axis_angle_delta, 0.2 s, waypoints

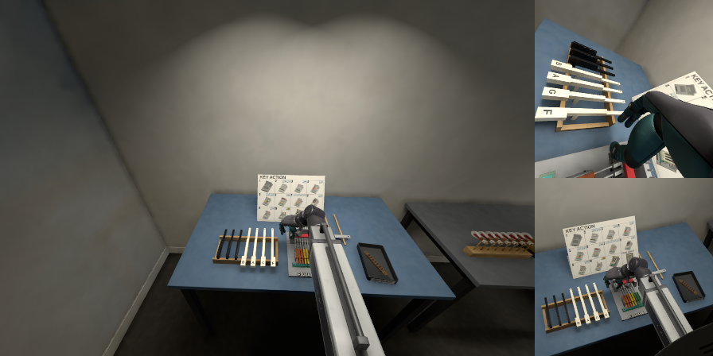R 636 89 135, 0 0 -100, 64 77 0, 35, tips 15 22 122, 24 72 123, 6 73 123, -8 31 78, -18 32 70. Base. Camera 42 174 872, 83 2 -56, 3 -100 0

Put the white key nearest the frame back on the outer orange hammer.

position: -1.7 3.2 -0.1; rotation: 0.00 0.01 1.00 17.1; gripper: 3.5; thumb: 0.0 0.0 0.0; index: 0.0 0.1 0.0; middle: 0.0 0.0 0.0; ring: 0.0 0.0 -0.1; little: 0.0 0.0 0.1
base: 0.0 0.0 0.0
